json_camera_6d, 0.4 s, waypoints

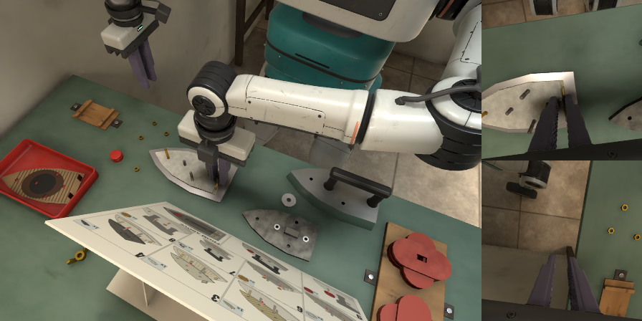R -239 -208 731, -4 52 86, -41 77 -49, 20. L -48 33 625, -4 52 85, 92 36 -18, 13. Base. Camera 580, 4 -52 -86
{"right": {"position": [-0.239, -0.208, 0.731], "rotation": [0.913, 0.365, -0.182, -0.406, 0.774, -0.486], "gripper": 0.020}, "left": {"position": [-0.048, 0.033, 0.625], "rotation": [0.400, -0.775, 0.489, 0.916, 0.361, -0.178], "gripper": 0.013}, "base": [0.000, 0.000, 0.000]}

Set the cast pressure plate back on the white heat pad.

{"right": {"position": [-0.238, -0.207, 0.731], "rotation": [0.913, 0.365, -0.182, -0.406, 0.774, -0.485], "gripper": 0.020}, "left": {"position": [-0.047, 0.025, 0.611], "rotation": [0.396, -0.777, 0.489, 0.917, 0.358, -0.175], "gripper": 0.013}, "base": [0.000, 0.000, 0.000]}
